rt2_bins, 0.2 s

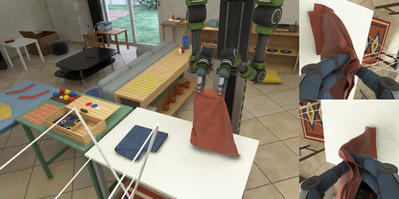R 516 -11 1184, 44 8 -90, -89 -14 -44, 0, tips 0 -5 145, 12 10 148, -12 11 148. L 516 111 1198, 50 4 -87, 86 8 50, 0, tips 0 8 145, 12 -8 147, -12 -6 148. Base. Camera 1606 420 1852, -69 -50 -52, -54 84 -9

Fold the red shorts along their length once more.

0 129 127 143 128 128 128 255 128 128 128 128 128 128 128 128 128 129 128 143 128 128 128 255 128 128 128 128 128 128 128 128 128 128 128 128
